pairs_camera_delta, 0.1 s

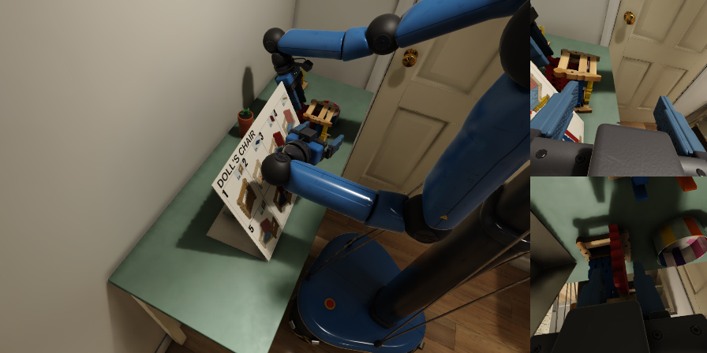R 120 -258 1054, 40 71 57, 42 -70 58, 36. L 157 -118 825, 58 -45 68, 81 42 -41, 94. Base. Camera 784, 6 -61 -79

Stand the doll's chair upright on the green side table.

R: position x=+1 y=+4 z=+3 rotation rx=+0.0 ry=+0.1 rz=+0.2 | L: position x=+0 y=+0 z=+0 | base forward=+0 left=+0 turn_left=+0.0
